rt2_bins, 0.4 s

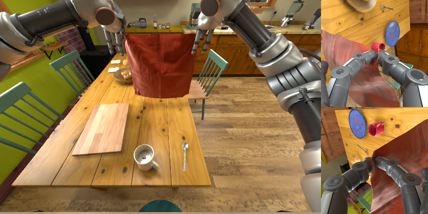R 718 -177 1196, 71 0 -71, -71 0 -71, 0, tips 0 -7 145, 23 77 145, 0 7 148, -23 77 146. L 717 175 1197, 75 1 -67, 64 -31 71, 0, tips 0 10 145, 23 -87 141, 0 -4 148, -23 -77 145. Base. Head 0 45. Camera 131 -3 1315, 71 0 -71, 0 -100 0

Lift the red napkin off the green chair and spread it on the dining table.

0 128 128 128 127 128 128 255 128 128 128 128 128 128 128 128 128 128 128 128 128 128 128 128 128 128 255 128 128 128 128 128 128 128 128 128 128 128 128 128 128 128 128 128
